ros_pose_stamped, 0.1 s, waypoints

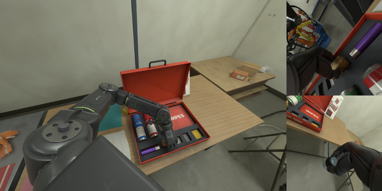R 389 -381 161, 0 0 -100, 91 42 0, 28, tips 13 18 104, 18 59 106, 3 59 105, -11 53 102, -23 55 92. L 357 43 60, 17 -10 -98, 66 75 4, 21, tips 12 -21 105, 18 -55 105, 4 -55 106, -11 -54 102, -23 -51 92. Base. Head 35 46. Camera 119 46 646, 57 41 -72, 58 -82 0
right_pose: {position: {x: 0.3886, y: -0.3806, z: 0.1609}, orientation: {x: 0.538, y: 0.843, z: 0.000, w: 0.001}}
right_gripper: {position: 0.0284}
right_thumb: {thumb_x: 0.0130, thumb_y: 0.0184, thumb_z: 0.1043}
right_index: {index_x: 0.0178, index_y: 0.0595, index_z: 0.1055}
right_middle: {middle_x: 0.0031, middle_y: 0.0595, middle_z: 0.1049}
right_ring: {ring_x: -0.0106, ring_y: 0.0529, ring_z: 0.1022}
right_little: {little_x: -0.0228, little_y: 0.0546, little_z: 0.0918}
left_pose: {position: {x: 0.3575, y: 0.0428, z: 0.0601}, orientation: {x: 0.352, y: 0.931, z: -0.015, w: 0.097}}
left_gripper: {position: 0.0211}
left_thumb: {thumb_x: 0.0123, thumb_y: -0.0211, thumb_z: 0.1045}
left_index: {index_x: 0.0185, index_y: -0.0551, index_z: 0.1054}
left_middle: {middle_x: 0.0037, middle_y: -0.0546, middle_z: 0.1061}
left_ring: {ring_x: -0.0111, ring_y: -0.0536, ring_z: 0.1018}
left_little: {little_x: -0.0232, little_y: -0.0508, little_z: 0.0920}
base: {forward: 0.0000, left: 0.0000, turn_left: 0.000}
head: {pan: 0.618, tilt: 0.798}

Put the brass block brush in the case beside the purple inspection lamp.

right_pose: {position: {x: 0.3885, y: -0.3800, z: 0.1614}, orientation: {x: 0.541, y: 0.841, z: -0.001, w: 0.001}}
right_gripper: {position: 0.0144}
right_thumb: {thumb_x: 0.0152, thumb_y: 0.0395, thumb_z: 0.0982}
right_index: {index_x: 0.0172, index_y: 0.0454, index_z: 0.1016}
right_middle: {middle_x: 0.0028, middle_y: 0.0517, middle_z: 0.1019}
right_ring: {ring_x: -0.0106, ring_y: 0.0528, ring_z: 0.1022}
right_little: {little_x: -0.0229, little_y: 0.0545, little_z: 0.0918}
left_pose: {position: {x: 0.3570, y: 0.0401, z: 0.0423}, orientation: {x: 0.348, y: 0.932, z: -0.014, w: 0.098}}
left_gripper: {position: 0.0063}
left_thumb: {thumb_x: 0.0119, thumb_y: -0.0399, thumb_z: 0.0993}
left_index: {index_x: 0.0177, index_y: -0.0464, index_z: 0.1024}
left_middle: {middle_x: 0.0033, middle_y: -0.0487, middle_z: 0.1035}
left_ring: {ring_x: -0.0103, ring_y: -0.0498, ring_z: 0.1008}
left_little: {little_x: -0.0233, little_y: -0.0507, little_z: 0.0920}
base: {forward: 0.0000, left: 0.0002, turn_left: -0.001}
head: {pan: 0.606, tilt: 0.797}
